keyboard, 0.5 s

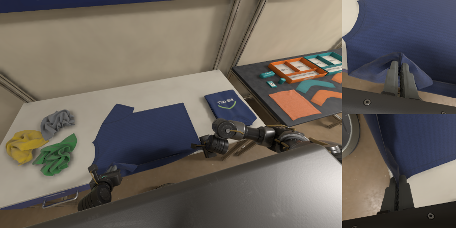R 184 713 267, -8 95 30, -25 -31 92, 3. L -288 658 137, -18 74 64, 96 0 26, 6. Base. Head -14 54. Camera 1602, 0 81 58, 100 0 0

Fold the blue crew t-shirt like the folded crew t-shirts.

R> d1 r1 s5 x3 B 6 0 0.0
